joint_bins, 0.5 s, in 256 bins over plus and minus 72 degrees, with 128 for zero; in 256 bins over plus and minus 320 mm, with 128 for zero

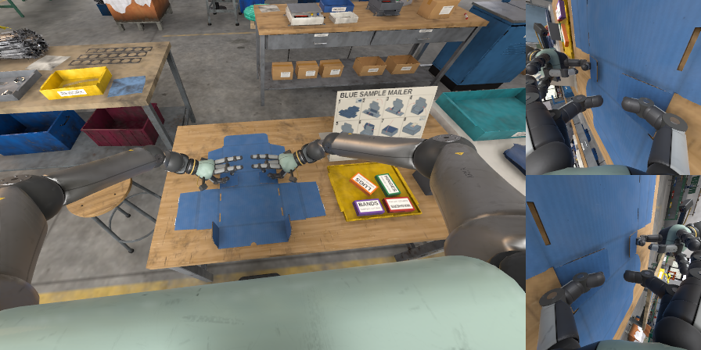R joints 67 37 -104 72 -22 36 44, 574 -66 821, 0 83 -56, 0 56 83, 24, tips 0 -21 128, 23 103 129, 0 21 130, -23 103 129. L joints 64 38 -97 71 -29 36 39, 575 78 821, 0 -83 -55, 0 55 -83, 24, tips 0 20 128, 23 -102 129, 0 -21 131, -23 -102 129. Torso joints 772. Base. Head -6 56. Camera 124 -7 1486, 56 -6 -83, -10 -99 0

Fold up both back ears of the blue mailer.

147 139 125 150 111 115 134 58 128 128 128 128 128 128 128 128 128 128 128 128 145 140 127 150 110 113 135 59 128 128 128 128 128 128 128 128 128 128 128 128 128 128 128 128 128 128
